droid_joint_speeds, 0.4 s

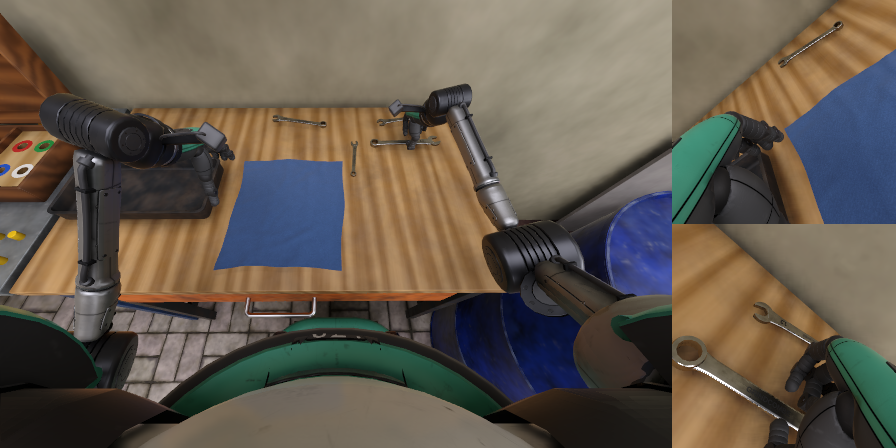R joints 45 15 -20 69 17 -65 11, 668 -214 809, 1 -1 -100, 100 4 1, 15, tips 17 25 106, 17 68 107, 6 43 74, -10 40 66, -21 39 60. L joints 11 27 -1 137 22 -101 20, 426 233 930, 0 0 -100, -100 0 0, 96, tips 15 12 123, 21 -106 124, 4 -106 125, -13 -107 122, -28 -104 102. Torso joints 250. Base. Head 0 54. Camera 121 0 1284, 48 0 -88, 0 -100 0

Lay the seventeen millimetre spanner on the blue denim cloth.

[0.00, 0.00, 0.00, -0.02, 0.00, 0.02, -0.01, 0.84, 0.000, 0.000, 0.000, 0.000, 0.000, 0.000, 0.000, 0.000, 0.000, 0.000, 0.000, 0.000, 0.000, 0.000, 0.000, 0.00, 0.00, 0.00, 0.00, 0.00, 0.00, 0.00, 0.00, 0.000, 0.000, 0.000, 0.000, 0.000, 0.000, 0.000, 0.000, 0.000, 0.000, 0.000, 0.000, 0.000, 0.000, 0.000, 0.000, 0.000, 0.000, 0.000, 0.00, 0.00]
